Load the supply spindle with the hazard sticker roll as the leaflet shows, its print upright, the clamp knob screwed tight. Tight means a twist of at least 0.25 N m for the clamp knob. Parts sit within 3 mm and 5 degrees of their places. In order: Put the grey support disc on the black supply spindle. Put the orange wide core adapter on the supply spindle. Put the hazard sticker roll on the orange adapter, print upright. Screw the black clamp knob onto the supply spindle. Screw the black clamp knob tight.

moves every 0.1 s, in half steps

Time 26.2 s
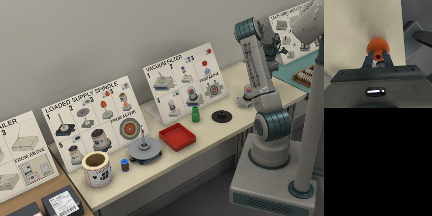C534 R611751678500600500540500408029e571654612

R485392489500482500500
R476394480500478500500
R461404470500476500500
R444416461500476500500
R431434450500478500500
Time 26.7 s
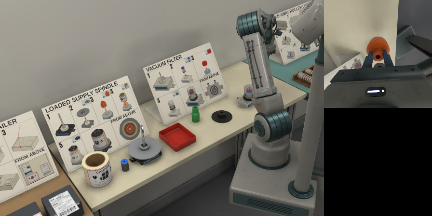C534 R601726671500600500557500418029e570640595

R422450443500478500500
R416468440498476500500e489462423
R412482438498476500500e491468427
R410492436498476500500
R409496434500476500500
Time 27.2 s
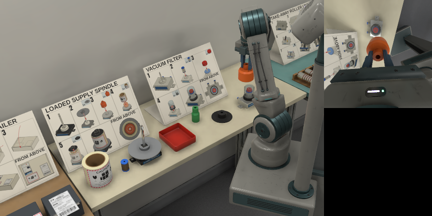C534 R578720655500600500574500432029e568630575

R409498434500476500500
R409500434498476500500
R412500436498478500500
R412498436500478502500
R409498434500476502500
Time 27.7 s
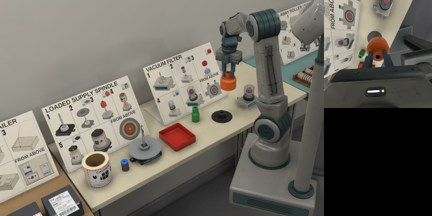C534 R554720638500600500586500450029e573626560

R411498434500476500500
R412500436498476500500
R412500436498478500500
R412500436500478500500
R409498434500476500500
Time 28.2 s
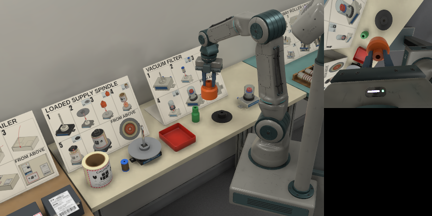C534 R530720621501600500595500470029e575625554

R409498434500476502500
R412498436498476502500
R412498436498476500500
R412498436500476500500
R410500436500476500500
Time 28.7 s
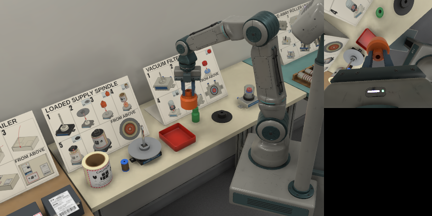C534 R506720603500600500600500492029e570625552

R412500436500478500500
R412500436500478500500
R412498436500476502500
R412498436498476502500
R414498438498478500500e445516489
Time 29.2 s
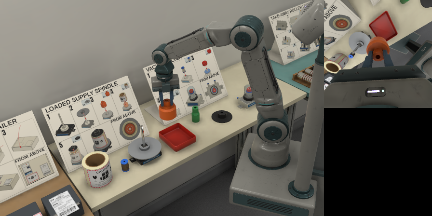C534 R482720586500600500599500513029e558628552

R423500445500482500500
R437500454500486502500
R457498470500492502500
R474498482
R487500491
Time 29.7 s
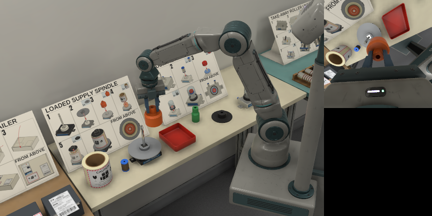C534 R469720577500600500598500521029e548631550

hold
hold
hold
hold
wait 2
R480498500
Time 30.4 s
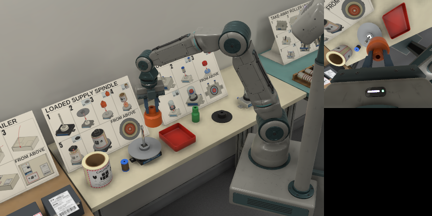C534 R469720577500600500598500521029e548631549

R460500500
R448502501
R450502501
R462504502
R474508500
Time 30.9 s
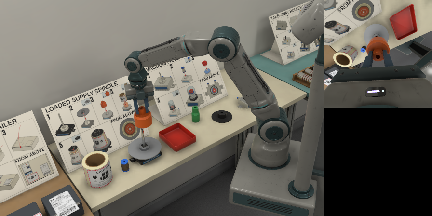C534 R458721577500600500598500521029e538636551

R486512501
R496514500
R500514500
R502514500
hold
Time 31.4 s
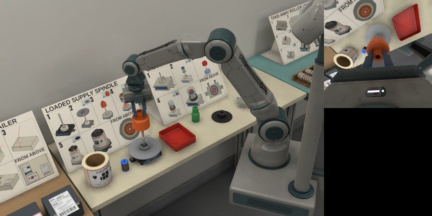C534 R456725577500600500598500521029e536638551

hold
hold
R500518500
R500538500
R500554500
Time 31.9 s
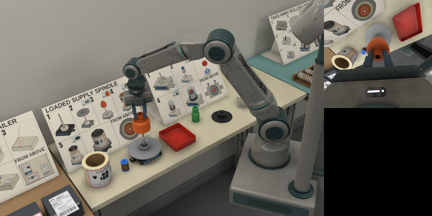C534 R456729577500600500598500521029e534639551

R500560500
R500566500e476518498
R502566500e474518496
R500556500
R500544500
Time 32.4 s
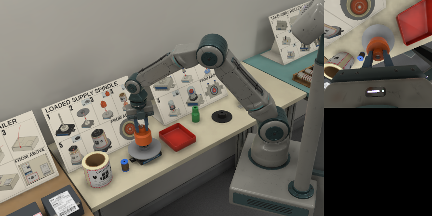C534 R456746577500600500598500522029e528643551

R500532500
R502520500
R502508500
hold
hold
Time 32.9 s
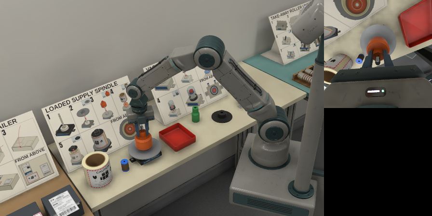C534 R456750577500600500598500522029e526644552

R500502500500500500521
hold
hold
hold
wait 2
R500476500
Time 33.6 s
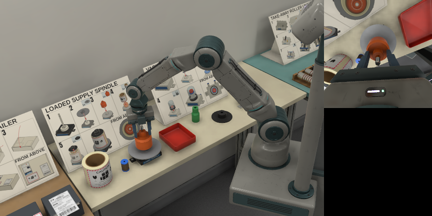C534 R456751577500600500598500522050e526644552

R498450498
R485428485
R467424469
R445444449
R430472434
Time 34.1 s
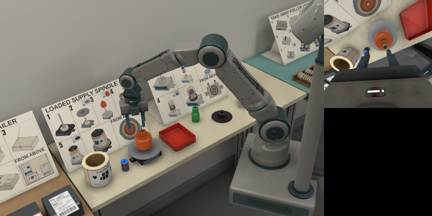C534 R449735571499600500598501521050e528642549

R421494425
R416502423
R419504425e439558468
R423512431500500500500
R436538440
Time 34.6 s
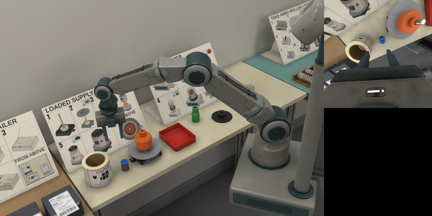C534 R428735551500600500598500521050e514656542

R454562456
R474562478
R491546493
R498524500
hold
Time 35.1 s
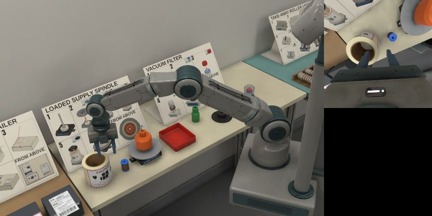C534 R422748545500600500598500521050e506665540

hold
hold
hold
R497514494
R493530489
R495542490
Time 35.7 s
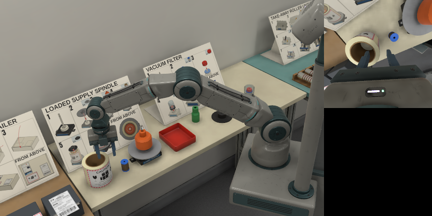C534 R421751544500600500598500521050e505667539

R498544496
R500538500
R500526500
R500512500
hold
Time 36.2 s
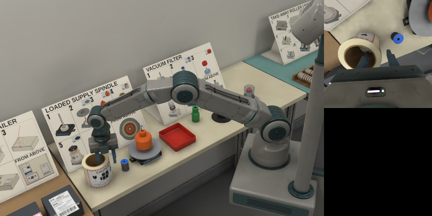C534 R420759544500600500598500522050e503670539

hold
R500500500500500500460
R500500500500500500460
R500500500500500500468
hold
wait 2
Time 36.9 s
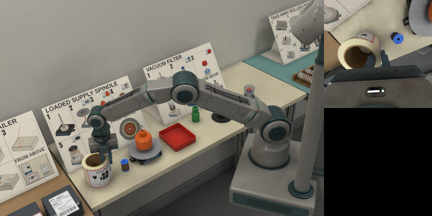C534 R420759544500600500598500521018e503670539

R500478500
R500454502
R500422502
R504400502e522466498
R509390505e526460498
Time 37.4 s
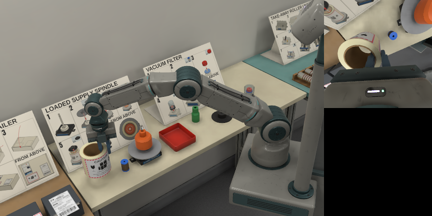C534 R421742544501600500598499522018e506666539

R515394511
R524400522
R537406529
R552420539
R563436548
